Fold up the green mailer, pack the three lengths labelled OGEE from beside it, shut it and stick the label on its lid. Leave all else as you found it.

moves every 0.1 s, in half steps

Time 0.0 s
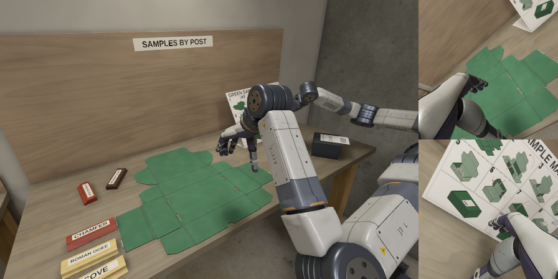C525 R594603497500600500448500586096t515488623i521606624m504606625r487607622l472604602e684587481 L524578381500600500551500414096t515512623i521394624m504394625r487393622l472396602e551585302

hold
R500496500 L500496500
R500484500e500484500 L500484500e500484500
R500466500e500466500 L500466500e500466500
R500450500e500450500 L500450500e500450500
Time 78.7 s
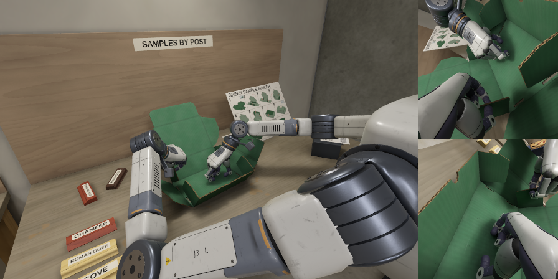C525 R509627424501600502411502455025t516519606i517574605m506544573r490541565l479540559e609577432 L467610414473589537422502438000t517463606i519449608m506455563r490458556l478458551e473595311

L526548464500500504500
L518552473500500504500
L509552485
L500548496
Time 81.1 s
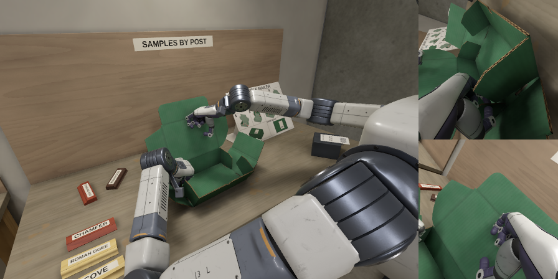C525 R488580440467593518418463543030t516516607i516577607m506544574r490540566l479540559e605563434 L472618408469587539422500437000t517464605i520450607m506454560r490458556l478458551e474598299

R457512547505526510500
R489512515501520508500
R523510480498518506500i500502500
R555508450496520506500
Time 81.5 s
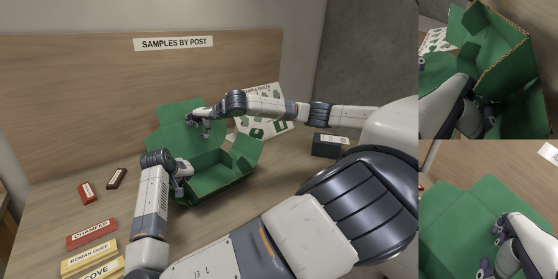C525 R488581441465591523426458553031t516516607i516579607m506544574r490540566l479540559e603565432 L472618408469587539422500437000t517464605i520450607m506454560r490458556l478458551e474598299

R576508433494522504500i500501501e539526514
R590516432492524507500e543530513
R596524442490524507500e547534511
R601534453490526507500i500499500e551542509
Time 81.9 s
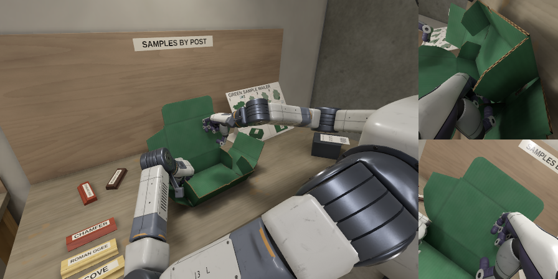C525 R506583429463590524438457566031t516516607i516579608m506544574r490540566l479540559e611572435 L472618408469587539422500438000t517464605i520450607m506454560r490458556l478458551e474598299

R602536461492524505500
R604540465492524505500i500499499
R600540469492524505500
R587538474492520503500
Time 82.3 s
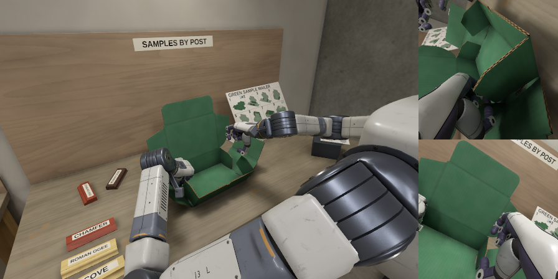C525 R525590422463589526452457577030t516516607i516578607m506544574r490540566l479540559e621580435 L472618408469587539422500437000t517464605i520450607m506454560r490458556l478458551e474598299

R567530482494516500500e534522500
R537520490
hold
hold
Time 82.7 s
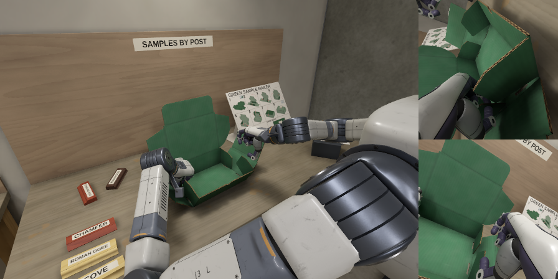C525 R533592420464589527456459580030t516516607i516578607m506544574r490540566l479540559e625583435 L472618408469587539422500437000t517464605i520450607m506454560r490458556l478458551e474598299

hold
R496502502500500500500
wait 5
R494504502
hold
R494502502
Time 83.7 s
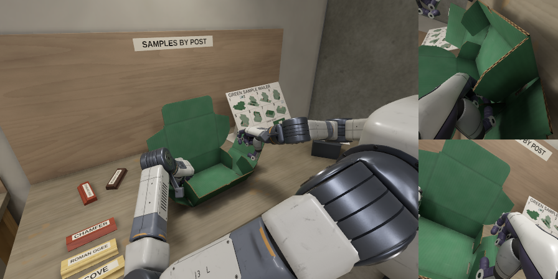C525 R532592420464589527456458580030t516516607i516578607m506544574r490540566l479540559e625583435 L472618408469587539422500437000t517464605i520450607m506454560r490458556l478458551e474598299

hold
hold
Rt500499502i500503502m500500501
Rt501490509i500513505m499504512r500499505l500499501
Rt501475512i501533505m498527534r498509529l501500517
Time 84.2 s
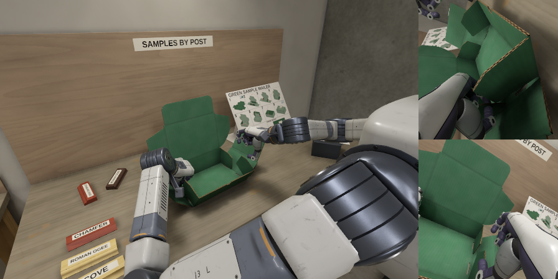C525 R532592420464589527456458580043t517509614i516588612m506546583r490539570l479539561e625583435 L472618408469587539422500437000t517464605i520450607m506454560r490458556l478458551e474598299

Rt500462505i504541499m498564537r496544547l497519540
Rt498460491i505534494m499577518r496578534l492561538
Rm500554500r498576507l490580508
Ri502507497m500523494r502541493l494560486
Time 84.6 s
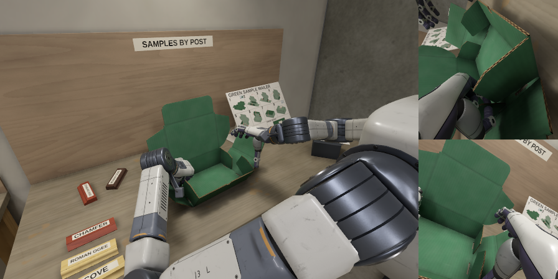C525 R532592420464589527456458580096t515467610i520628608m504624612r486620611l470609598e625583435 L472618408469587539422500437000t517464605i520450607m506454560r490458556l478458551e474598299

Rm500509496r502515493l498527481
Rt500498497m500505497r501508495l500509491
R494508502t500507506i500489509m500490509r500492508l503495505
R494518502t500513510i500488510r500491509l502490510 L500532500
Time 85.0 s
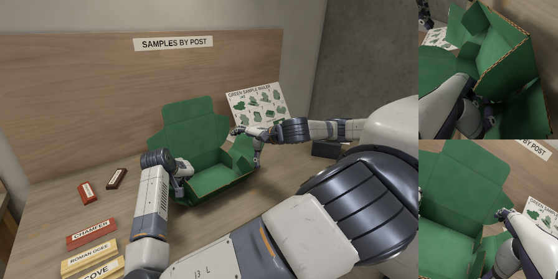C525 R532593420464589527456458580096t515468611i521624612m504623615r487623611l471619590e625583435 L472618408469587539422500437000t517464605i520450607m506454560r490458556l478458551e474598299

R494530502i500487509m500488509r500488509
R494540502t500509505i500494504
R494546502i500496503m500497502
R496550502498500498500t500499500i500499500m500499500
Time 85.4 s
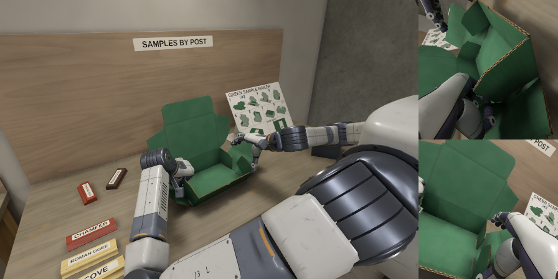C525 R532600419464589527456458580096t515479618i521615619m504615621r487615617l471612597e627586433 L472618408469587539422500437000t517464605i520450607m506454560r490458556l478458551e474598299

R496546502t500503500i500494502m500495501
R494538502t500497498i500500501m500499500e508510495
R490526507498500498500t500503501i500502499
R487512515496498496500t500511504i500497501m500498501
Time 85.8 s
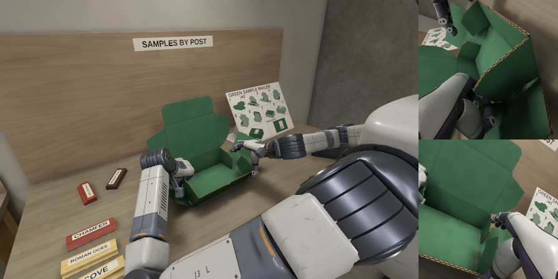C525 R531606420465590525456460580096t515480618i521614619m504613621r487615617l471612597e628589432 L472618408469587539422500437000t517464605i520450607m506454560r490458556l478458551e475598299

R482502525492498495500t500501501i500500499m500501500
R474498534490498493500t500502500i500497501m500501500
R469500540485498491500t500494498i500502500m500502500
R467502542483496489500i500502500m500501500
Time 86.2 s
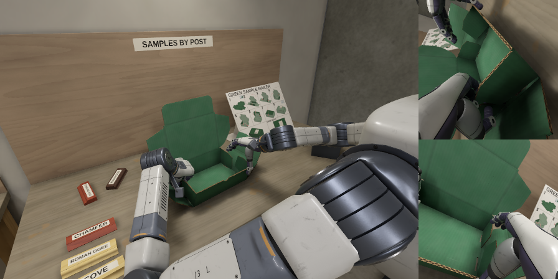C525 R527606425469593518453468582096t515481619i521613620m504614621r487615617l471612597e627587433 L472618408469587539422500437000t517464605i520450607m506454560r490458556l478458551e475598299

R472506538483496489500e491480509
R478508531483496487500
R484510525483498489500
R489514519485498489500
